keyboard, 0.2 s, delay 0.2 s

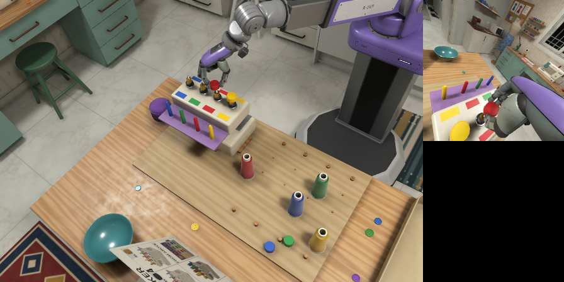R -77 761 759, -1 99 -17, -100 0 8, 24, tips 14 29 122, 23 67 123, 6 68 123, -8 28 64, -17 31 56. Base. Camera 1037, -9 81 58, 99 11 0

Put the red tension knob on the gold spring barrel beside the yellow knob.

> d2 f6 x15
